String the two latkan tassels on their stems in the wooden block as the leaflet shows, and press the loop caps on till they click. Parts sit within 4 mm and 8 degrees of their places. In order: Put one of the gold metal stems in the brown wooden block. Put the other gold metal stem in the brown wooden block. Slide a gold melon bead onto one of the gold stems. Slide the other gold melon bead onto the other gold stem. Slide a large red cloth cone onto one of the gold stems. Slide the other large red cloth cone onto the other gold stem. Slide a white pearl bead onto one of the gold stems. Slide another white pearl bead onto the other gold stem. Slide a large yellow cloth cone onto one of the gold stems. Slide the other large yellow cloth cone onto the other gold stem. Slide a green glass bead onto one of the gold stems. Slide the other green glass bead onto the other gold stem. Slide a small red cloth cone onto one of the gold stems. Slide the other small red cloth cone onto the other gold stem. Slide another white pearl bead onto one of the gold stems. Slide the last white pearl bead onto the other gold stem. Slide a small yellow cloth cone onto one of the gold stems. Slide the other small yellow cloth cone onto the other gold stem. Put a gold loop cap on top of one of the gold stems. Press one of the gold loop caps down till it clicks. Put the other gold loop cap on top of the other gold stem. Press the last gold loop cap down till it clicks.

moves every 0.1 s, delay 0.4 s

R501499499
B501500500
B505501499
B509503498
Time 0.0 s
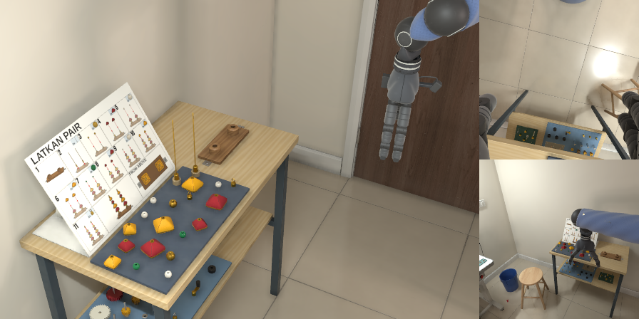C537 R598720572500600500471500404152t500408677i515590678m485590678e701620615

B514504497
B519506497
B524507496
B528508495
B532509494
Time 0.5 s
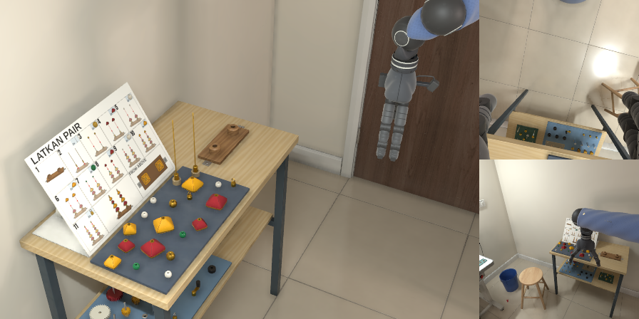C537 R597720572500600500471500404152t500408677i515590678m485590678e699620615

B536510494
R501498498 B540511493
B543513492
B546513492
B550514491
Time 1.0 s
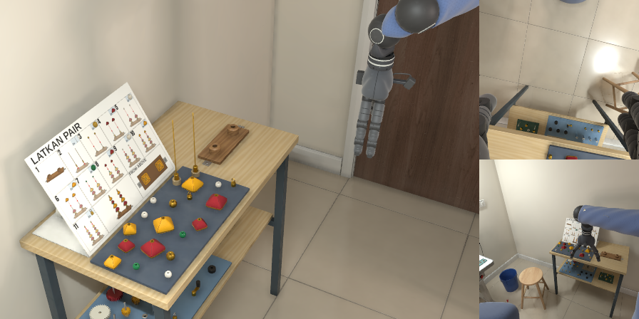C537 R582721576500600500469500405152t500408677i515590678m485590678e687620617

B552515491
B554515491
B555515490
B556516490
B558517490
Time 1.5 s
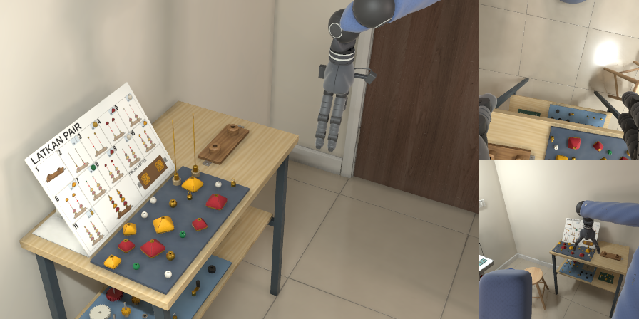C537 R559720583500600500466500406152t500408677i515590678m485590678e667620620

B558516490
B557516490
B557516490
B555516490
B555516490
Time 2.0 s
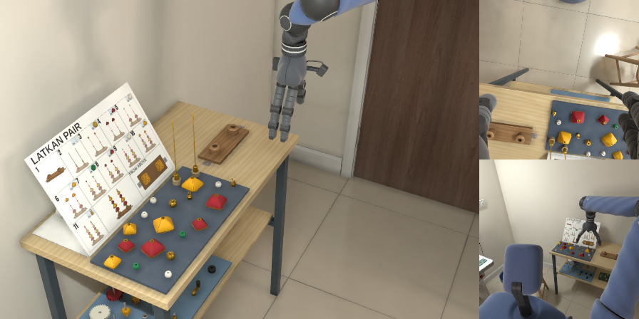C537 R532721592500600500462500407152t500408677i515590678m485590678e641620626

B553515491
B552514491
B550514491
B546513492
B543512492
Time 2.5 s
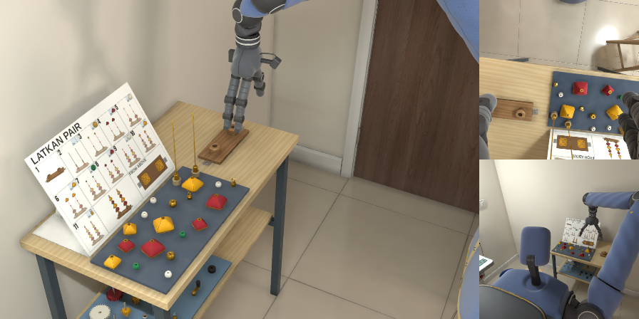C537 R507720601500600500459500409152t500408677i515590678m485590678e615620632

B539511493
B536510494
B532509494
B527508495
B524507496
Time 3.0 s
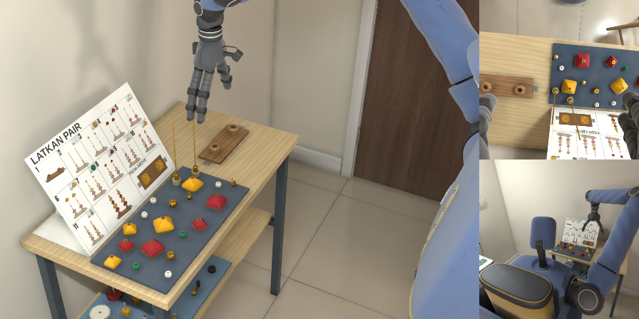C537 R482720612501600500456500410152t500408677i515590678m485590678e593620638

B519506497
B513504497
B509503498
hold
hold
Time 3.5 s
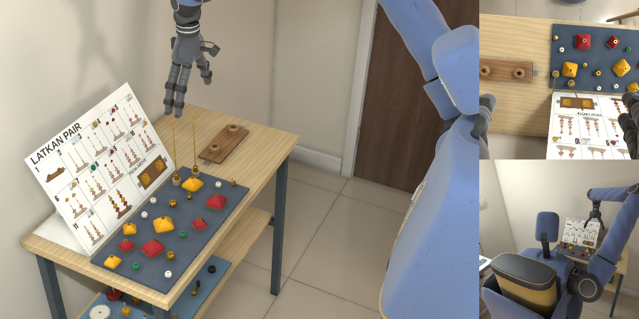C537 R469720618501600500455500411152t500408677i515590678m485590678e579620642

hold
hold
hold
R500500499t500506500i500494500m500494500
R501501499t500512500i500488500m500488500
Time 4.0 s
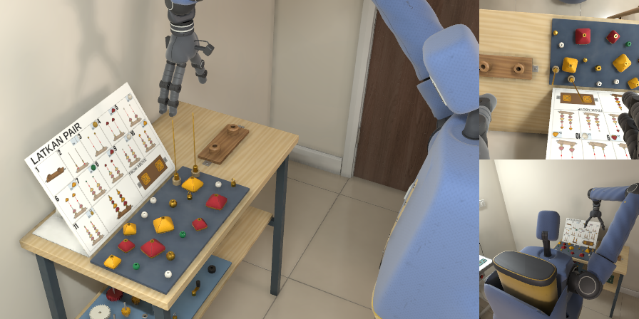C537 R466720619500600500454500411152t500408677i515590678m485590678e575620643

R502501498500500501500t500511500i500489500m500489500
R502502498500499501500t500509499i500490499m500490499
R503504499500499501500t500507499i500490499m500490499
R502506499500499501500t500506500i500489500m500489500
R503507499500499502500t500506500i500488500m500488500
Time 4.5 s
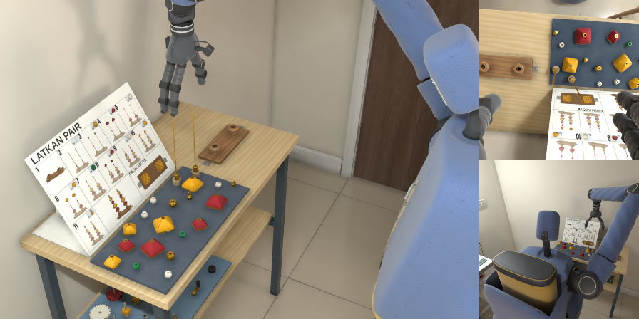C537 R466721619501600500454500411146t500415677i515583679m485583679e575620643

R503509498500498502500t500507500i500488500m500488500
R504511498500498502500t500508500i500488500m500488500
R504512499500498502500t500508500i500488500m500488500
R505513499500498503500t500508500i500488500m500488500
R505514499500498503500t500509500i500488500m500488500
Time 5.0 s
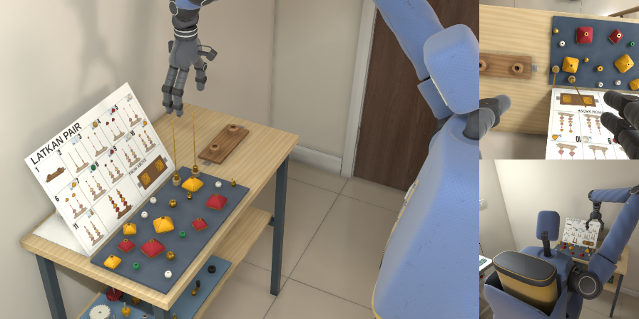C537 R467724619498600500456499410116t500427677i515566678m485566678e577622647

R506515499500498503500t500510500i500488500m500488500e505508514
R505517499500498504500t500510500i500488500m500488500e506509514
R505517498500497504500t500510500i500488500m500488500
R506517499500497503500t500511500i500488500m500488500
R506516499499498503500t500512500i500495500m500495500
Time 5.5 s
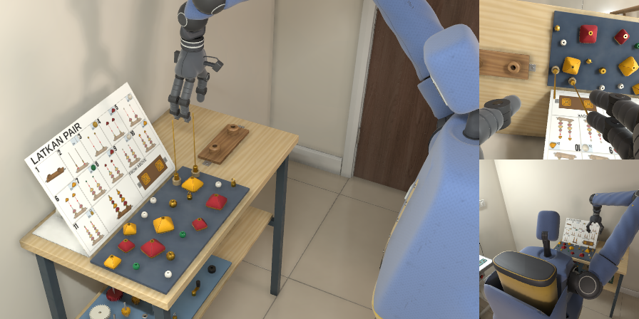C537 R469731619494600500459498409085t500440677i515548678m485548678e579625653

R506518499499498503500t500512500i500495500m500495500
R505517499500497504500t500512500i500496500m500496500
R505516499500497504500t500504500i500499500m500499500
R506517498500497503500t500506499i500494499m500494499e505510513
R506517499499497503500t500504500i500499500m500499500e505510513
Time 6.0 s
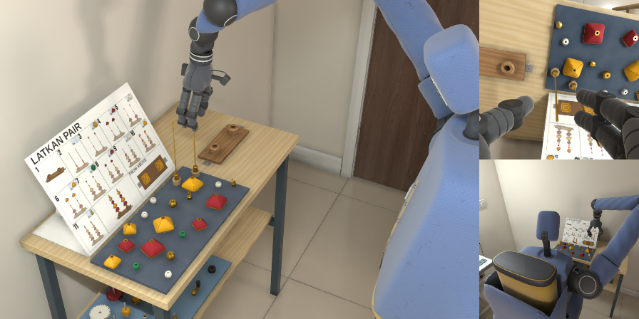C537 R472742619488599499464495407050t500458677i515531678m485531678e582630660

R505517499499497503500t500506499i500496499m500496499
R506517500500498504500t500513496i500491497m500491497
R506517500500498504500t500502500i500501500m500501500
R506517499499497503500
R506517499499497503500t500495502i500506502m500506502
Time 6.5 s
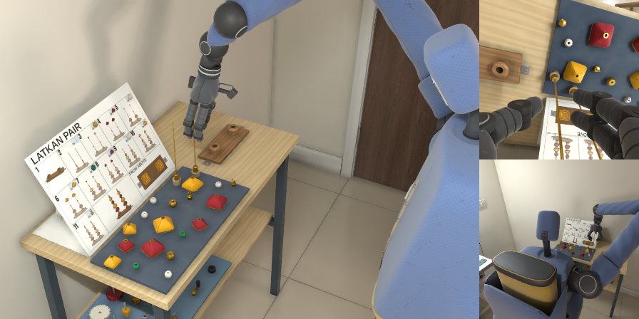C537 R474752619482598498469492405035t500469676i515526678m485526678e585635667

R505517499500497504500e505512511
R505516499500497503500e504511510
R505516499499497503500e504512511
R505514499499498503500e504512511
R505513500500498503500
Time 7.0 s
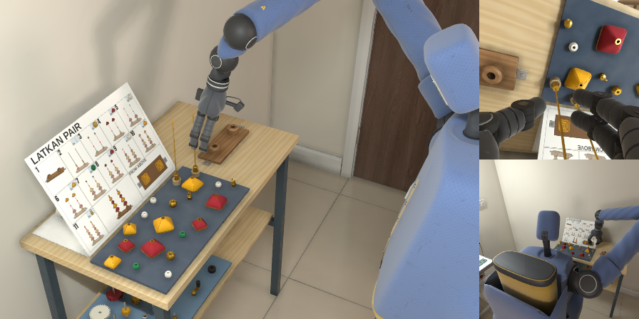C537 R477762619476597496475490404032t500472676i515527678m485527678e588641674

R504511499500498502500
R503509499500498502500
R503508499
R503507499499499501500
R502504499499499501500
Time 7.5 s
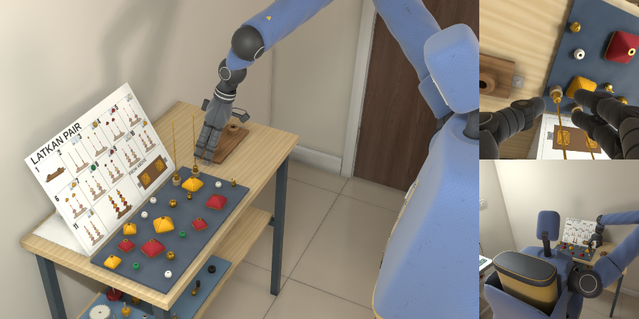C537 R479770619471596494480488403033t500471676i515527678m485527678e590646678

R502503499500499501500
R502502499
R501501499
hold
hold
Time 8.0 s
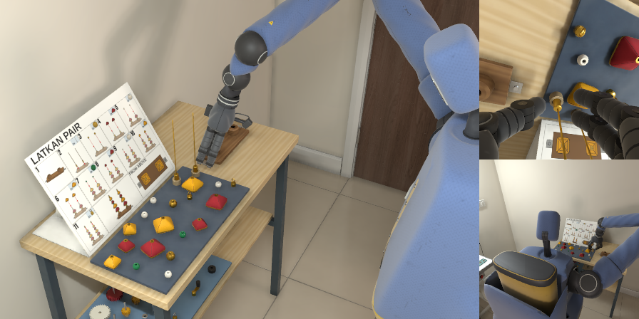C537 R480774619470595493482487403033t500471676i515527678m485527678e591650681

R501499499
hold
hold
hold
R500498498
R500497498
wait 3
R498502499500500501500t500504500i500495500m500495500
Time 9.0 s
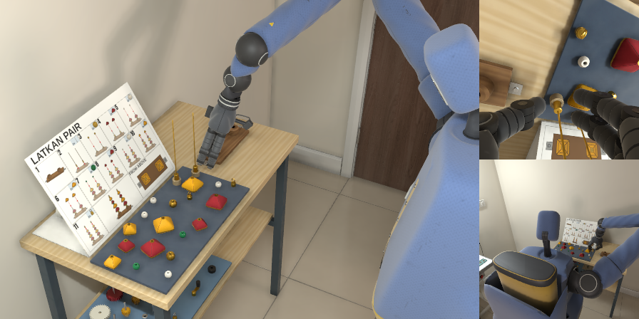C537 R481775619469595493482487402033t500471676i515527678m485527678e591650681

R494506499
R488510501t500504500
R484513502e486509498
R483513503
R485511503t500502500i500498500m500498500
R491508503t500499500i500500501m500500501
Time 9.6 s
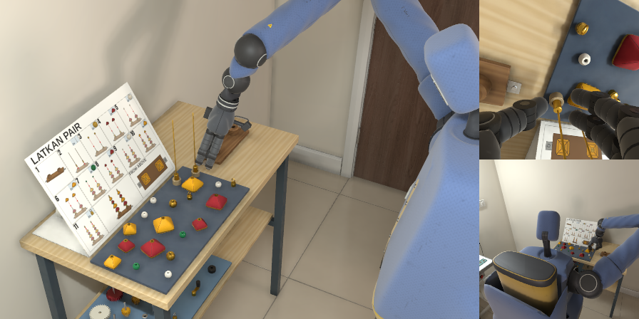C537 R479777619469595493483487402026t500475676i515523678m485523678e590651681

R497506502t500500501i500500501m500500501e497515507
R500502500i500501500m500501500e500513507
Ri500500499m500500499
hold
Rt500505500i500495500m500495500
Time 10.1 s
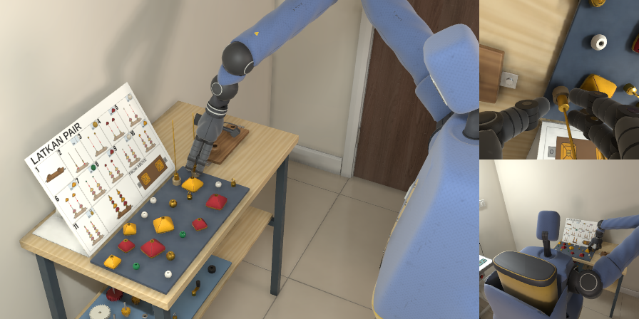C537 R472783622469595493483487402022t500477676i515522678m485522678e583656680

Rt500506499
Rt500506499i500495500m500495500
Rt500506500i500495500m500495500
Ri500499500m500495500
Rt500505500m500495500
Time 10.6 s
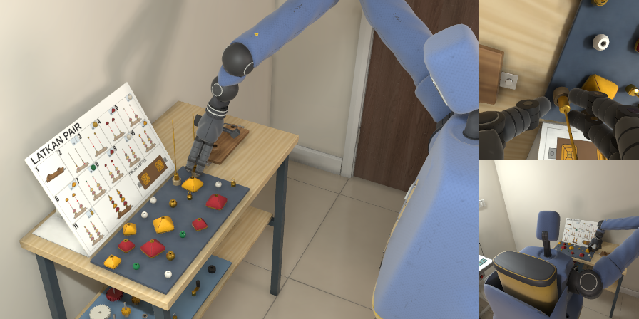C537 R471784622469595493483487402019t500479677i515520678m485520678e583658682

Rt500505500m500494500
Rt500505500m500494500
Rt500504500m500494500
Rt500502499i500496499m500499499
Rt500504497i500493497m500498497
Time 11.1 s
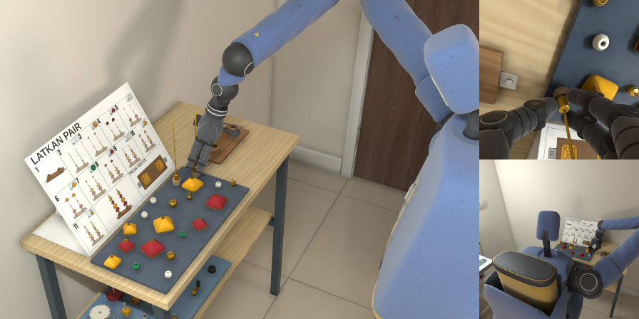C537 R471784622469595493483487402006t500487677i515518679m485513678e583658682

Rt500505496i500492497m500497497
Rt500505497
Rt500503499i500494498m500499500
hold
hold
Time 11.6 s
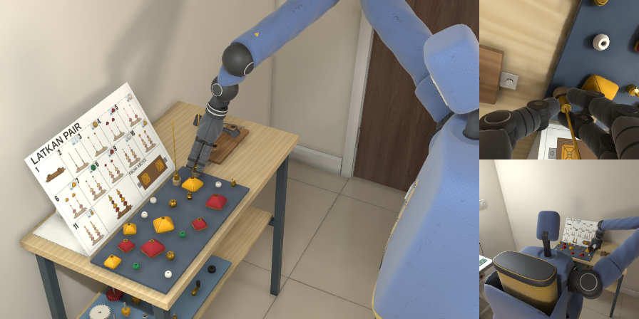C537 R471784622469595493483487402001t500490676i515518679m485509677e583658682

R501494499
R501489499
R501483499
R502481502
R507479513500502500500
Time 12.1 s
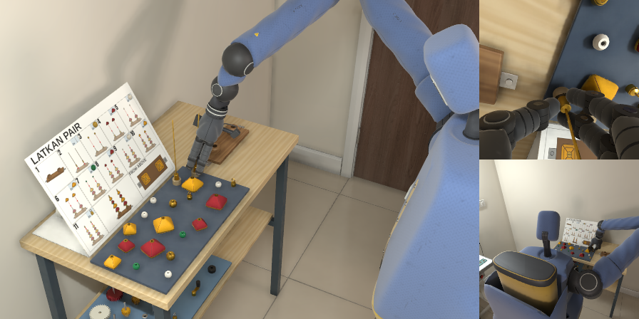C537 R471784622469595493483487402001t500490676i515518679m485509677e583658682

R512479525500504500500e526493510
R518479535500505500500e532494512
R521480541500506499500e537500517
R522483544500506499500e538517524
R521488545500506500500t500504498i500497499m500497499
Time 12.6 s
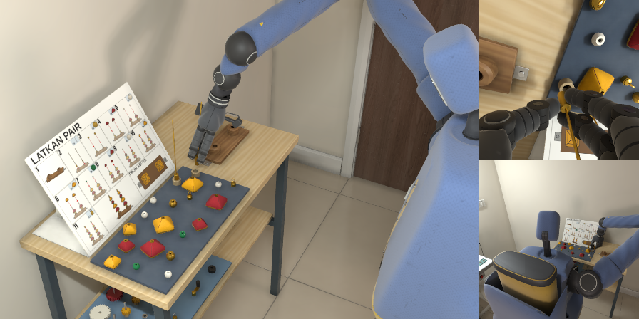C537 R473775626468594493481487403000t500490676i515516678m485509677e588655683

R522494546501507500500i500496499
R522498546501507499500i500497499m500498499
R522504545501506499500t500504498i500496499m500498499e531522518
R521509544501506500500i500497499m500499499e529530519
R520511540501506500500t500503499e527526516
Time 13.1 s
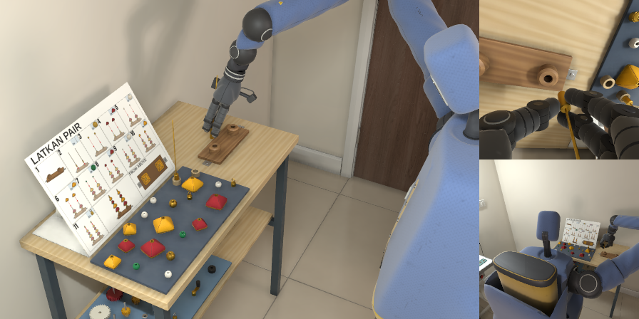C537 R484767649467594496471486406000t500490676i515516678m485508677e608658692

R516509532500505499500e521516510
R511505521500503500500t500504498i500496499e513509505
R507502513501502500500
R503500505i500497499
R501499501t500503499
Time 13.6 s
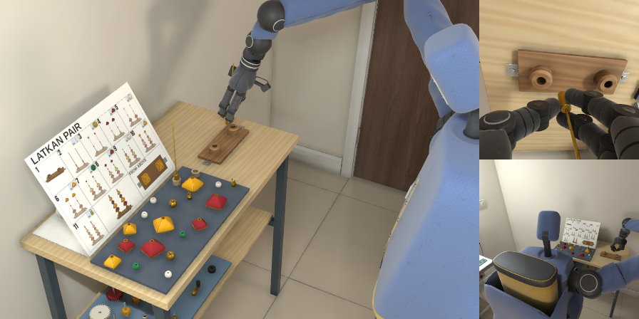C537 R496771672467595500460486409000t500490676i515516678m485508677e626669701

hold
hold
R501499498500501498500
R501501498500501496500
R501504498499500494500
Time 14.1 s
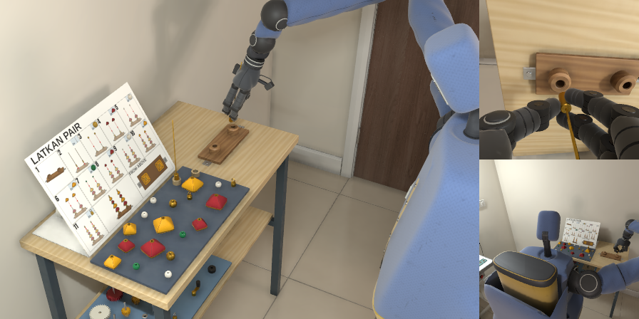C537 R498773677468595501458486410000t500491675i515516678m485507676e630671702

R502505498499500493500
R502506499499500495500
R502507499500500497500
R501508499
R500507498
